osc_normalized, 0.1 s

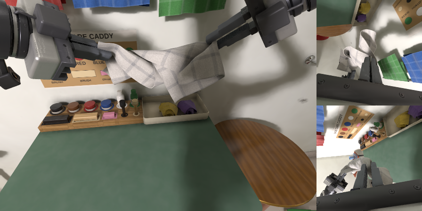R 436 -190 1179, 45 64 -62, -3 -68 -73, 12. L 444 39 1166, 56 -72 -42, 77 25 59, 2. Base. Head -10 37. Camera 125 -16 1265, 79 -14 -60, -17 -98 0

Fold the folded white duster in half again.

[0.000, 0.002, -0.014, 0.000, 0.000, 0.000, 0.83, -0.001, 0.001, 0.004, 0.003, 0.002, 0.004, 0.95, 0.000, 0.000, 0.000, 0.000, 0.000]
